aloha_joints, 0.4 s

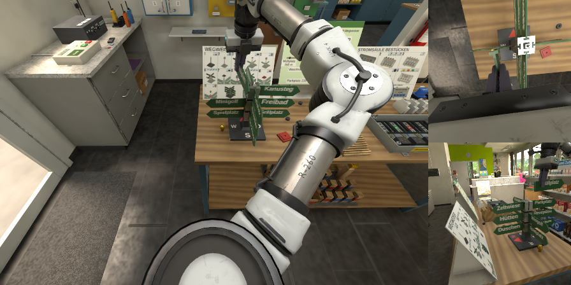R joints 49 112 -83 71 -75 93 19, 857 -102 1171, 19 1 -98, 10 -100 1, 3. Torso joints 676. Base. Camera 247 -1 1463, 65 -1 -76, -2 -100 0
[0.848, 1.959, -1.452, 1.232, -1.308, 1.621, 0.339, 0.03, 0.676, 0.000, 0.000, 0.000]

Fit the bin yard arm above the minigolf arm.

[0.770, 1.978, -1.539, 1.177, -1.371, 1.635, 0.936, 0.00, 0.675, 0.000, 0.000, 0.000]
